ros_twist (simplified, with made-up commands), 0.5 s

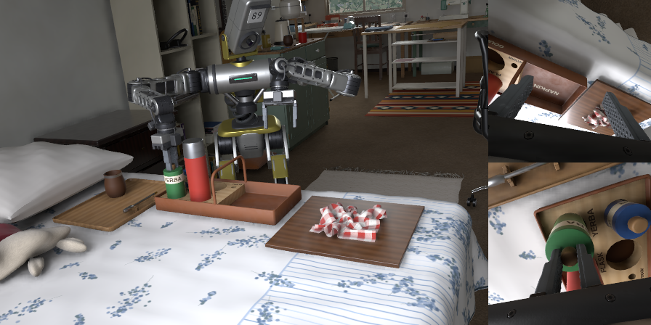R 551 -267 150, 0 -1 -100, -84 54 0, 20. L 436 118 222, 33 -8 -94, 25 97 0, 94. Base. Camera 2136 26 641, -95 -3 -30, 0 99 -11

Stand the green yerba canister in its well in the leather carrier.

right_twist: {linear: {x: 0.000, y: 0.001, z: 0.000}, angular: {x: 0.01, y: -0.01, z: -0.01}}
right_gripper: {position: 0.100}
left_twist: {linear: {x: 0.000, y: 0.000, z: 0.000}, angular: {x: 0.00, y: 0.00, z: 0.00}}
left_gripper: {position: 0.094}
cmd_vel: {linear: {x: 0.000, y: 0.000}, angular: {z: 0.000}}
